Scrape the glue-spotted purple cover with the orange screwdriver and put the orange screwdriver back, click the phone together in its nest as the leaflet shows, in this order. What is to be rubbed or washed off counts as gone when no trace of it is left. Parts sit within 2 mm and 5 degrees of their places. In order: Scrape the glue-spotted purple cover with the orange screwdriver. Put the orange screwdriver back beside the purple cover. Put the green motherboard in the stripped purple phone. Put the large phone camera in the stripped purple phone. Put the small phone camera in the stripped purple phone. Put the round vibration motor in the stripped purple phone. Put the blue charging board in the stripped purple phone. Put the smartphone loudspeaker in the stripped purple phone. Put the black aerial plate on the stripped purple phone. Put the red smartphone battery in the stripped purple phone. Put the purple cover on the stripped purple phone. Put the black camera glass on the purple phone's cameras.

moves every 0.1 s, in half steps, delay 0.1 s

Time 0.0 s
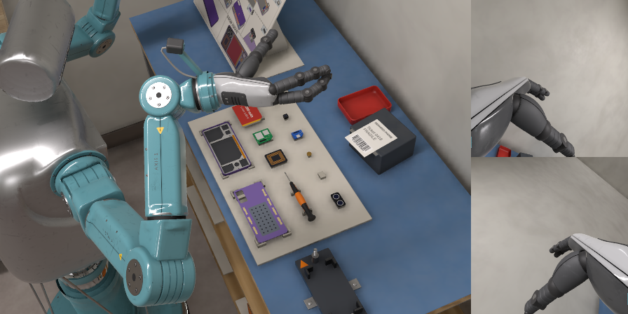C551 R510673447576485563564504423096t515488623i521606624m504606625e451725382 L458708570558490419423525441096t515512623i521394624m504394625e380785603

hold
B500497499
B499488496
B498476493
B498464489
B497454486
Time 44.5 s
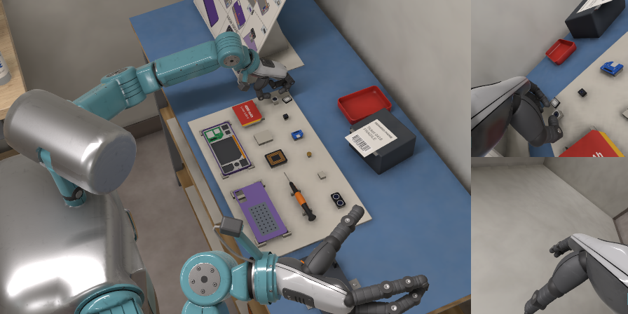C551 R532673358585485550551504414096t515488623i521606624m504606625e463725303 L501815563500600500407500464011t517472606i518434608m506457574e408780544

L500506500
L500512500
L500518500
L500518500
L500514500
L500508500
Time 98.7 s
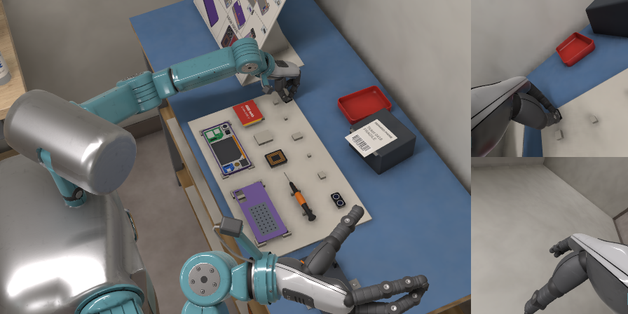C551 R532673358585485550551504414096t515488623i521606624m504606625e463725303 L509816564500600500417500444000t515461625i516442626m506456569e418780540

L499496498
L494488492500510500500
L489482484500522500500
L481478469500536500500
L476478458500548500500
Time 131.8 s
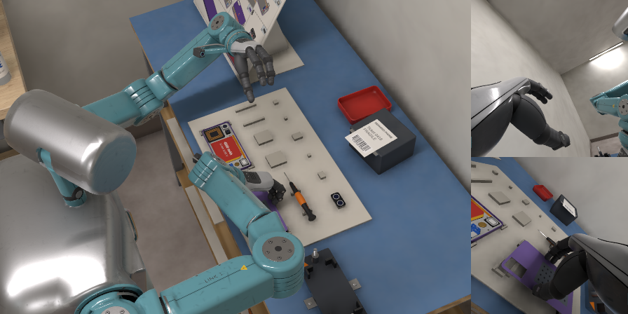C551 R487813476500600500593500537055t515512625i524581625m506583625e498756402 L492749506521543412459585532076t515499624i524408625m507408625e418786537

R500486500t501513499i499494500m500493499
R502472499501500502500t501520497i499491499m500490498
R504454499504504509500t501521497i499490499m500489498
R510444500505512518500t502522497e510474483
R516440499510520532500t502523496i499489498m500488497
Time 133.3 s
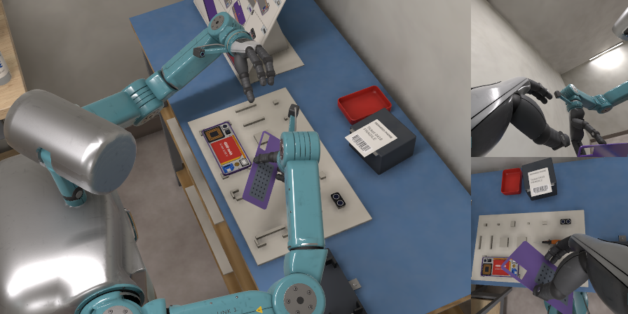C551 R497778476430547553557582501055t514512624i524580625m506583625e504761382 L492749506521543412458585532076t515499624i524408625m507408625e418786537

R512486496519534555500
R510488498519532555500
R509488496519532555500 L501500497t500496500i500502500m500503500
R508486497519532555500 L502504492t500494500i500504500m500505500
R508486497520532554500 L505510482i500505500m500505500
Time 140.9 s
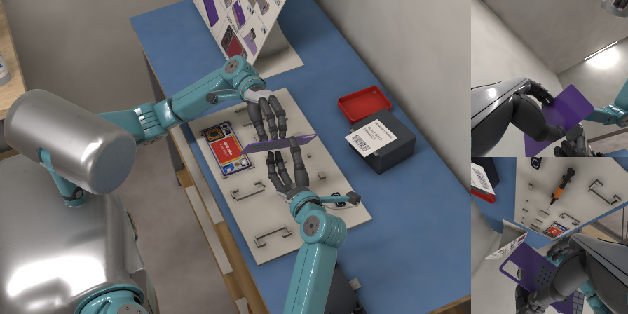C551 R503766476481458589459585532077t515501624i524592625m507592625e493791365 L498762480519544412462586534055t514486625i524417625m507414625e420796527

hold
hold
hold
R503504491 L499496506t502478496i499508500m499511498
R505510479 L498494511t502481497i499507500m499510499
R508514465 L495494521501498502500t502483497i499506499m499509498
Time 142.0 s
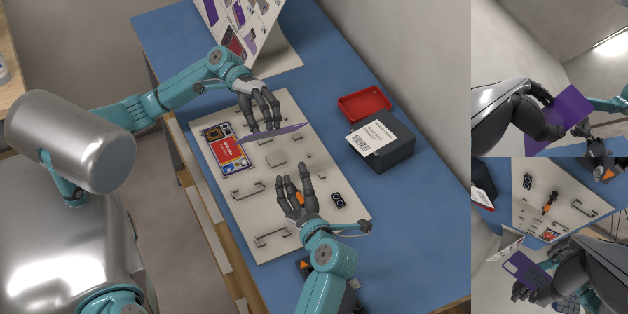C551 R509770459482458589459585532076t515501624i524592625m507592625e490793351 L492765491527555421444576534055t514485624i524417626m507414626e406793537

R523496435 L460548545526456533500t501488499
R523496435 L460548545526456533500t501488498
R523498435 L462548543526456533500
R524498437 L462550543526456533500
R522496441 L464550542526456533500
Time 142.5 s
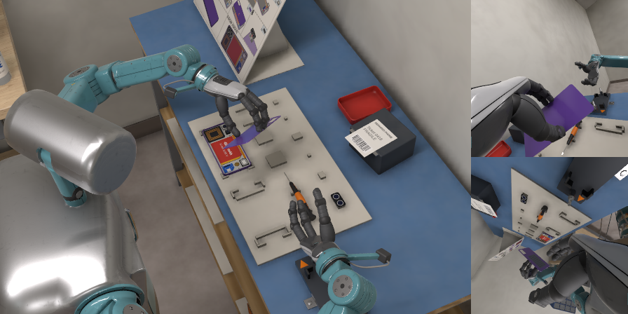C551 R515769441481458589459585532076t515501624i524592625m507592625e487791340 L482779504532580450414547519055t514485624i524417626m507414626e380776550

R521496446 L464550542526456533500
R516498460 L464550542527456535500
R511500473 L465550544527456535500
R505500487 L471550542524456532500
L475554537523458530500
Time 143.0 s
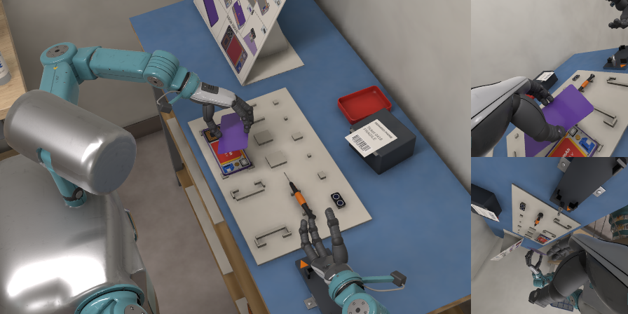C551 R519769432481458589459585532076t515501624i524592625m507592625e486789335 L472794516518597482402516488055t514485624i524417626m507414626e374765552

L479558526520466525500
L489558515516472520500
L495560506513480518500
L500556500509484513500
L502544499507490510500
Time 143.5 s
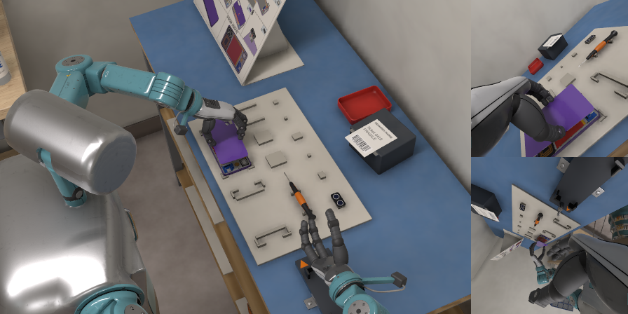C551 R519769432481458589459585532076t515501624i524592625m507592625e486789335 L469809521503600498406502466055t514485624i524417626m507414626e381775550

L502530499505494507500
L502516499
hold
hold
L500500500500498500500
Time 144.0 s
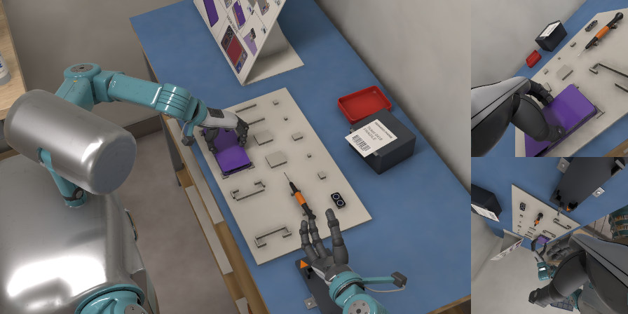C551 R518768432481458589459585532076t515501624i524592625m507592625e486789335 L469813521500600500407500463055t514485624i524417626m507414626e383778549

hold
L500498500500500500500
hold
L500500500
L499504498502498499500
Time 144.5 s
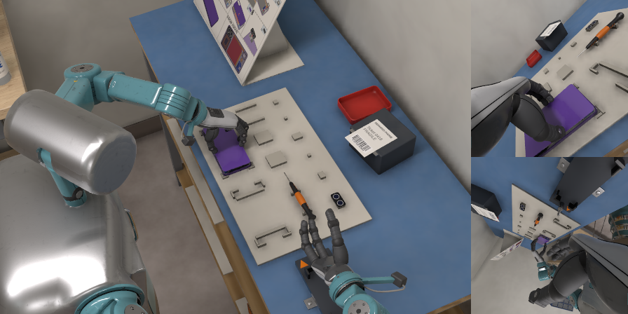C551 R518768432481458589459585532076t515501624i524592625m507592625e486789335 L469813521500600500407500463055t514485624i524417626m507414626e383779548

L497506499503498498500
L497508499
L499506498
L500504500
L500502500
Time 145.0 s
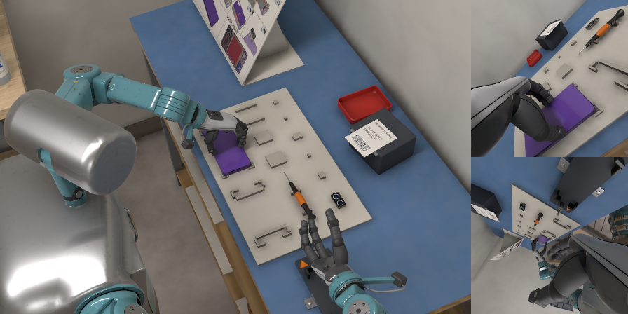C551 R518769432481458589459585532076t515501624i524592625m507592625e486789335 L469814521501600501407502462047t515480624i524419626m507417625e383779548

L500502500t501489498i500506499m500508499
Lt501492499i500507499m500507499
Lt499507502i501500500m500499501
Lt499504502i500503500m500502501
Lt499502502i500504501m500503501
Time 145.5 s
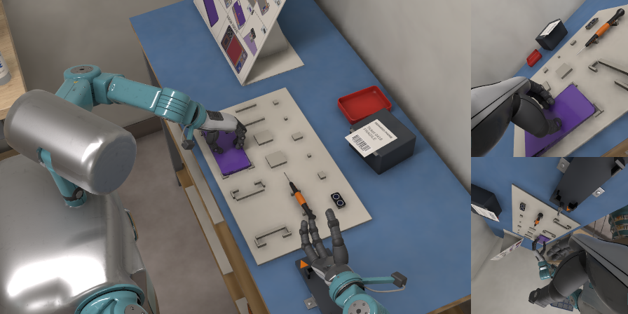C551 R518768432481458589459585532076t515501624i524592625m507592625e486789335 L469815521501600501407502462035t515473624i524424625m507423625e383779548

Li500504500
L500500500t500497500i500504500m500505500
Lt500496500i500505500m500505500
Lm500505500
Lt500496500i500505500m500505500
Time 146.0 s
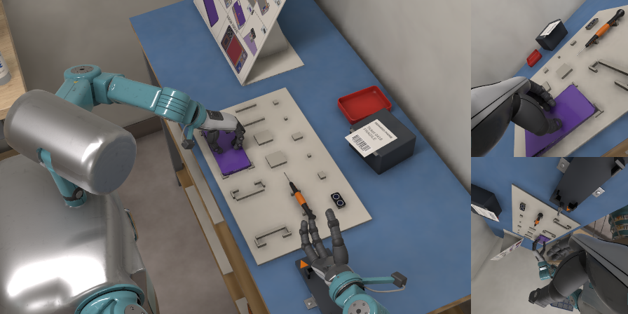C551 R518769432481458589459585532076t515501624i524592625m507592625e486789335 L468814521501600501407501462024t515470625i524432625m507432625e383779548

L501500502t500511500i500495500m500495500
L501496502t500514500
L500494500t500508500i500499500m500499500
Lt500499500
L500502500t500495500
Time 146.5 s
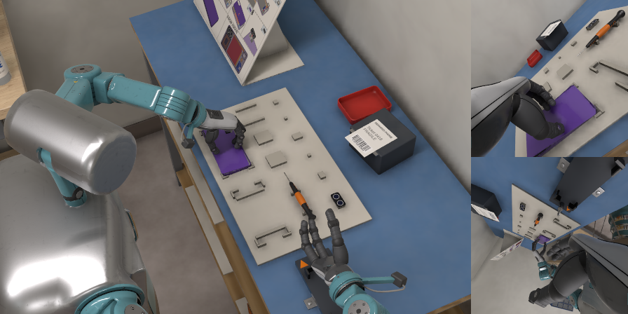C551 R518768432481458589459585532076t515501624i524592625m507592625e486789335 L469814521501600501407502462034t515479625i524431625m507430625e383779548

L500508500t500496500
L500512500
L500514500
L500520500t500499500
L498526501t500498500
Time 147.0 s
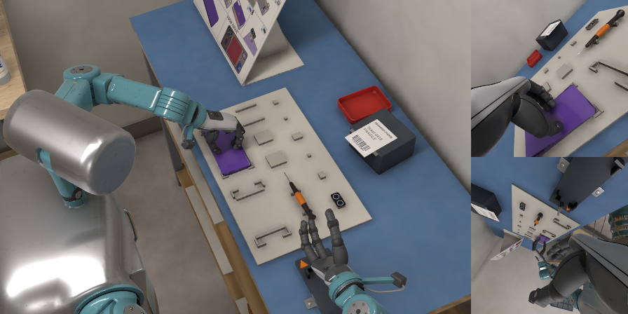C551 R518768431481458589459585532076t515501624i524592625m507592625e486789335 L469814521502600501407502462029t515476624i524432625m507431625e383779548

L498528501
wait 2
L499530503
Lt501499500
L499532503
hold
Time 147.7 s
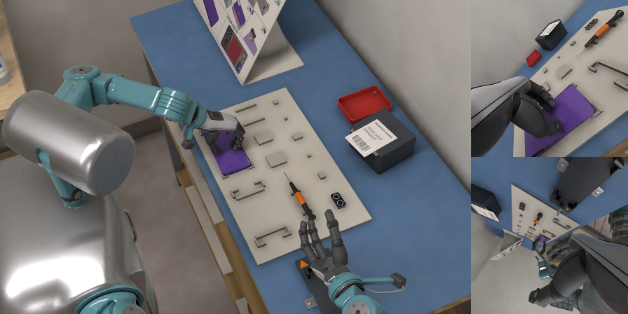C551 R518768431481458589459585532076t515501624i524592625m507592625e486789335 L469815521501600501407501462029t514476624i524432625m507432625e383780548

Lm500501500
Lt501494499i500503499m500503499
Lt502490498i499505499m500505498
L499534503t502487498i499506499m500505498
L499534503
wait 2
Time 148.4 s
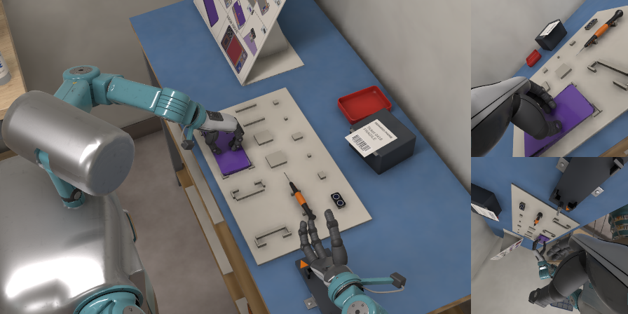C551 R518768431481458589459585532076t515501624i524592625m507592625e486789335 L468815520501600501407501463021t514473623i523437624m507437623e383780548

Lt502493499i500499500m500499501
Lt501495500i501498500m500498501
L503532505t501498500i501497500m500497501
L503520505t501499501i501496501m500497501
L502508503
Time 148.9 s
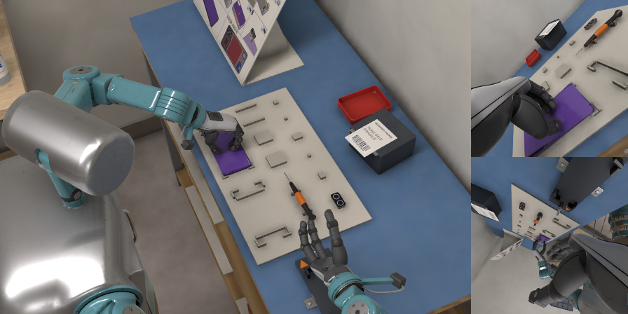C551 R518768431481458589459585532076t515501624i524592625m507592625e486789335 L468815520501600501407501463024t514474623i524436624m507435624e383780548

L502504503t501495500i500500501m499500500
L501500502
L501494502t501496500i499500500
L500488500t500499500i500499500m501499500
L500486500t500505501i500497500m501497501
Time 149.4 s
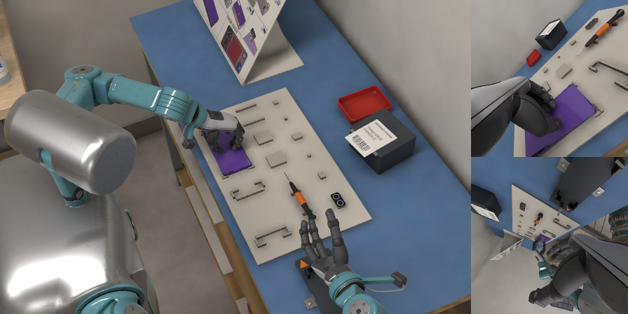C551 R519768432481458589459585532076t515501624i524592625m507592625e486789335 L469814521501600501407501462021t515470624i524435625m506434624e383779548

L500488500
hold
hold
R500500500 L500500500
Lt508497500i501493501m500498501
Lt532482496i502477500m500484503
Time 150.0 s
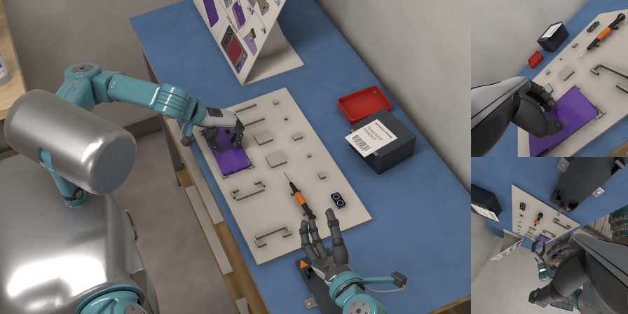C551 R518768432481458589459585532076t515501624i524592625m507592625e486789335 L469812521501600501407502462028t516475624i524432625m507432625e384779548

Lt548463482i503444487m500459502
Lt542446466i502438475m498432487
Lt514441456m498436476
Lt490454464i500481486m498459475
Lt490477480i500492493m499484486
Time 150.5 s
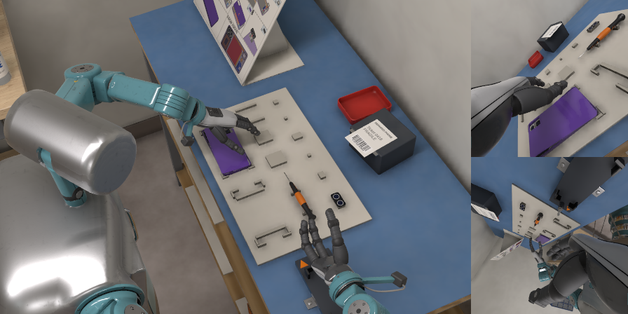C551 R518768432481458589459585532076t515501624i524592625m507592625e486789335 L469812521501600501407502462037t570412586i527364604m505357612e384779548

Lt493493496i498502503m499498497
Lt498509507i492528520m499530518
Lt492523513i490561528m499581515
Lt481537511i494579518m501596481
Lt466543499i499563504m503571452
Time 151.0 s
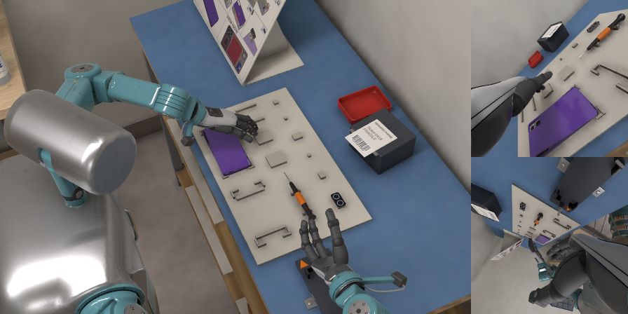C551 R518768432481458589459585532076t515501624i524592625m507592625e486789335 L469812521501600501407502462000t559412585i517402626m503407625e384779548

Lt466543497
Lt469543496i500516496
Lt472541493i499510497m500501494
Lt472542490
L502498506t475541491i499506498
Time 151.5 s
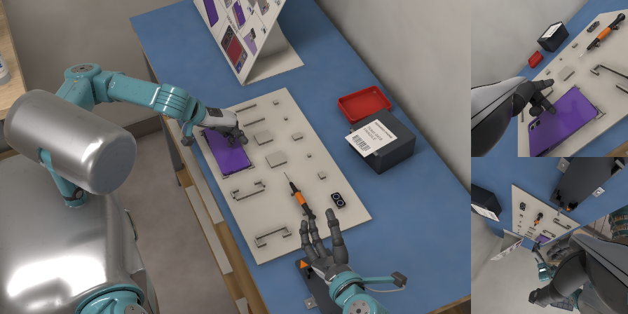C551 R518768432481458589459585532076t515501624i524592625m507592625e486789335 L469812521501600501407502462000t551413590i516444626m506456576e384779548

L504494517t474543490i498506498
L509494538498500501500t476541490i497505498
L513496561t477541491
L516498576498502501500t478542490
L517502581t477543489i496506499
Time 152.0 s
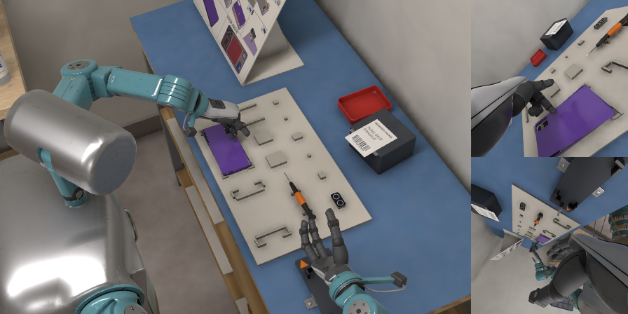C551 R518768432481458589459585532076t515501624i524592625m507592625e486789335 L471811531500600501407501462000t551413590i516443626m506456575e381774550

L514504566t479542490
L510506546t480542490i496506498
L507506524t478544489i496508497
Lt480542490
L500502500t480542489i496506498
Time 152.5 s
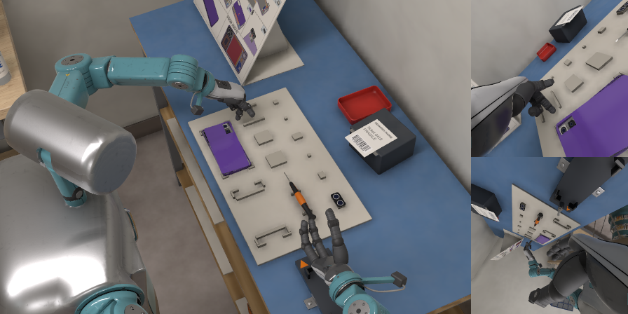C551 R518768432481458589459585532076t515501624i524592625m507592625e486789335 L474812544500600500407500463000t551413590i515442627m506456574e380773551

Lt478544489
Lt478544489i496506498
L496500498t478544489
L492502496t480542490
L488506494t480542490
L487512495t478544488
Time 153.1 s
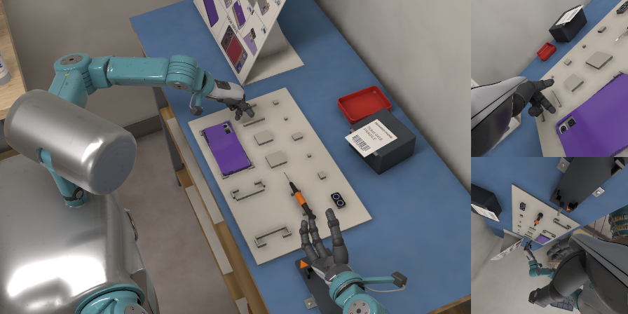C551 R518768432481458589459585532076t515501624i524592625m507592625e486789335 L472812543500600500407501463000t551413590i515441627m506456574e378772551

L491514497t480542490
L496512498t480542490
L499508498t478544489
L497504499t480542490
L496502498t480543490
